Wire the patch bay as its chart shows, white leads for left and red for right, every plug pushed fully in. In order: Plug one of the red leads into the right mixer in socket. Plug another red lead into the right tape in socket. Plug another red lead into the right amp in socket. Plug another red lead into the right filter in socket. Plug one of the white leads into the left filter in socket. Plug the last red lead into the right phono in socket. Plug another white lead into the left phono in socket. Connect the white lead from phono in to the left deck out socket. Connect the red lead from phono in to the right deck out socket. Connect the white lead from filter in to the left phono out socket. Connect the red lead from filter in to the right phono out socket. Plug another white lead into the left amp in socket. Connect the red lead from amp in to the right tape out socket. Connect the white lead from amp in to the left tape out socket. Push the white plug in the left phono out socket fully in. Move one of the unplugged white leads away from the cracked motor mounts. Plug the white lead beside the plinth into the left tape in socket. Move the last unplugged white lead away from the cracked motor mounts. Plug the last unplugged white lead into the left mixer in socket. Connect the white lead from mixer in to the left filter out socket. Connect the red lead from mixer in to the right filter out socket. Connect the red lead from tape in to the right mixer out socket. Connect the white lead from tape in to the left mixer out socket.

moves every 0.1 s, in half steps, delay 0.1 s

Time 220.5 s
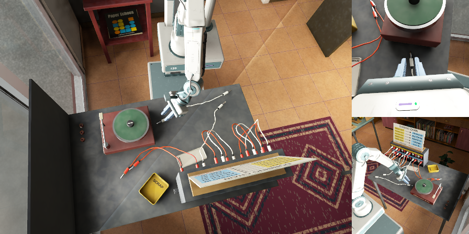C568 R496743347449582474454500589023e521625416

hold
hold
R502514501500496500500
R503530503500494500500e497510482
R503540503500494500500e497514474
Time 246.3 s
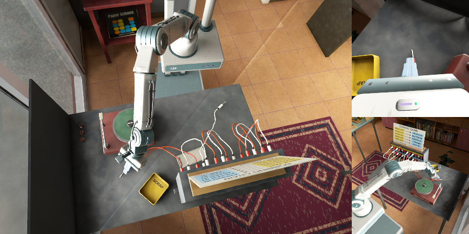C568 R455751285463582456423500564000e485659387

R483500513
R485500513
R485500513
R487498512
R494488508
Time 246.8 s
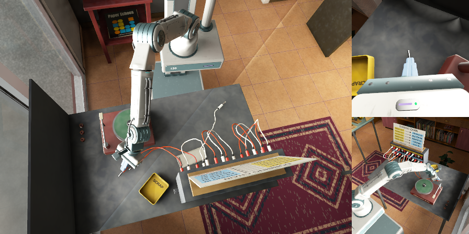C568 R452751288463582456423500564000e483658389

R503476503500500500523
R512470505
R519472507
R514484504
hold
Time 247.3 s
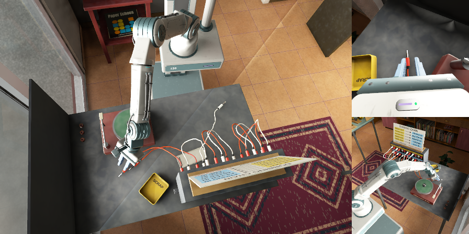C568 R453746290463582456423500564023e484654392

hold
hold
hold
R500502500500506500509
R502504499500514500500
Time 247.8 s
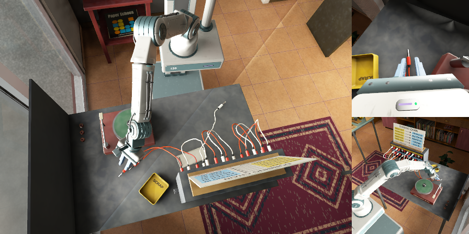C568 R453745290463582456424500564023e485653392

R503506497500522500500
R501508498500530500500
R501508498500534500500
R503508497500534500500
R503510497502534499500
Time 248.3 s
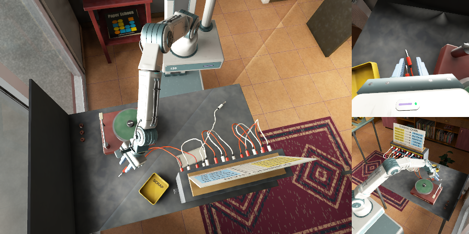C568 R454747289454582466441501581032e491656387

R501512498502532499500
R501518498500528500500
R502522499501520502500e508528479
R502526499501512502500
R500522500500504500500
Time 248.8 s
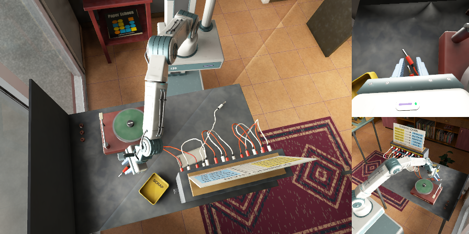C568 R455751289447582479463500593032e495663380

R500516500
R500510500
R500506500
R500506500
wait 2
R500504500500500500468
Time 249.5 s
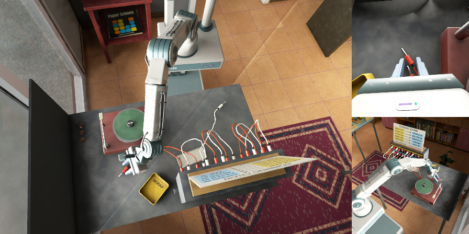C568 R455754289446582479464500593032e496666379

R500502500
hold
hold
hold
hold
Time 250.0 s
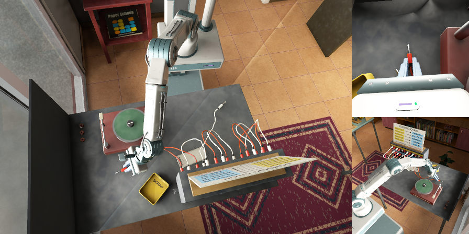C568 R455754289446582479464500593011e496666379

hold
R500500500499500498510
R498500499499500498506
R493500498500500500500
R491502496
R493504496
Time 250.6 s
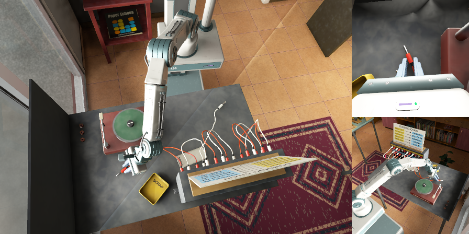C568 R454754288447582479464500593017e495666379

R493506498
R496506499500500500483
hold
hold
hold
R502486499500494500500
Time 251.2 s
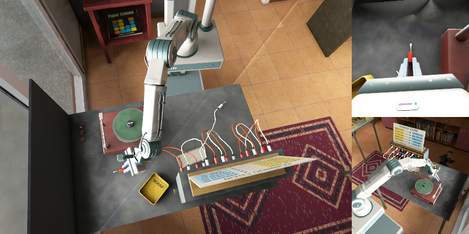C568 R453754288447582479464500593011e495666378

R510464497500488500500
R532446497500478500500
R555444494500468500500
R569446494500464500500
R574450497500464500500e508450535
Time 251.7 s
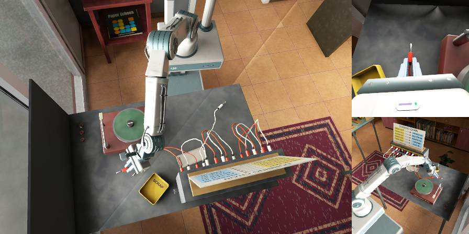C568 R461744287451582470447500585011e497655385

R577454500500462500500e506454536
R576456505500462500500e507456538
R576458509500464500500e505458538
R572462512500464500500
R569464513499464498500
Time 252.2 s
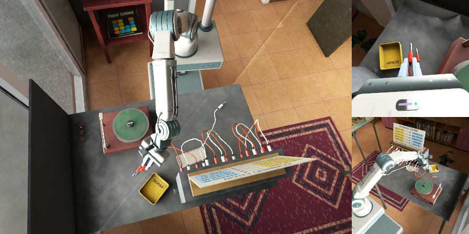C568 R480733288463582456424500565011e498646392

R569466515499462498500
R568468520500462500500
R567470522500464500500
R567472522500464500500
R569476523500464500500
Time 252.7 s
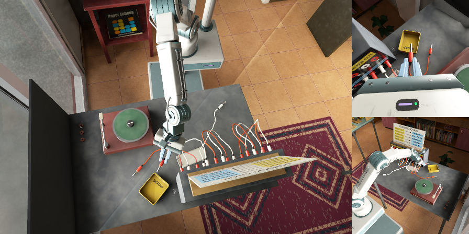C568 R498724292480582446406500535011e499637402

R570482525500464500500e485488527
R572486527500462500500
R572490525499462498500
R575494522499464498500
R570502513500466500500
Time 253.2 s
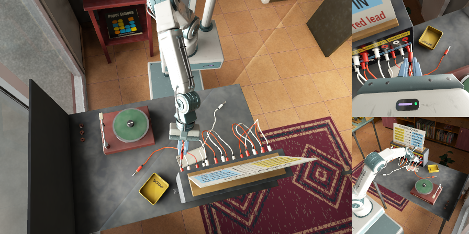C568 R519719300501582442400500498011e495633410

R563508500500468500500
R541514484502476499500
R522514475502486499500
R511508480
R504502493
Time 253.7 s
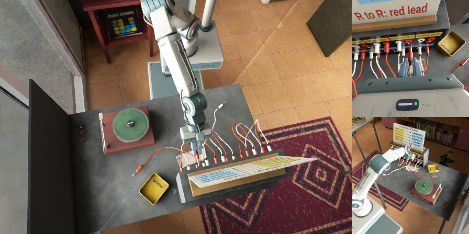C568 R531721297513582445403500477011e492638404

hold
hold
hold
R498500507
R497500511
hold
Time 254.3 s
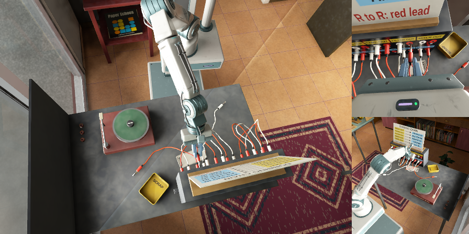C568 R531722297513582444403500477011e492639404

hold
hold
hold
hold
R500500500498494499500
R499502498498488499500
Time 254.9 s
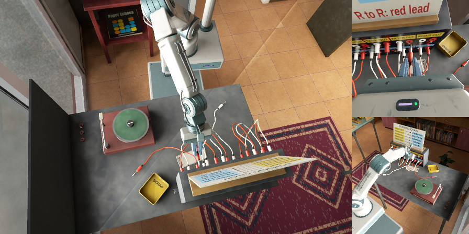C568 R531722298513582444403500477011e492638405

R499502496498486499500
R501502496498486499500
hold
hold
hold
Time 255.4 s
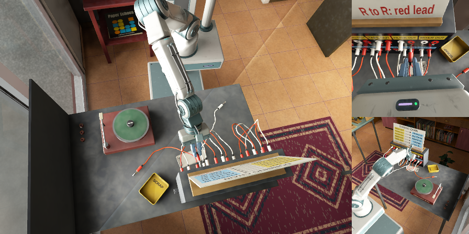C568 R531722297520581445406500467011e486641404

hold
R500500500
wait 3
R502500493
R502500487
R504500484
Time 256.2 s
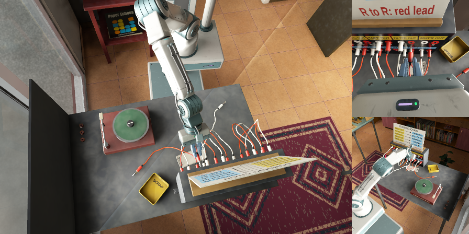C568 R531722297520581444406500467011e486641404

R505500488
R502498493e496506493
R501498498
hold
hold
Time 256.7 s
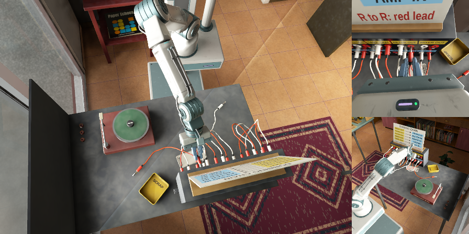C568 R532722294519581445406500467011e486643401

hold
R504500491
R506500479
R507500475
R509500472
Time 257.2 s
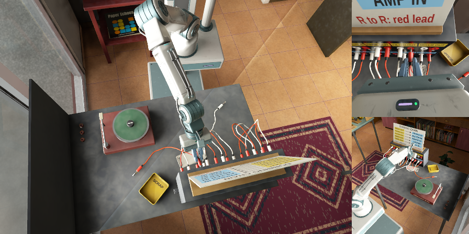C568 R532722292519581445405500467011e486644400

R509500468
R511500466
R507500475
hold
hold
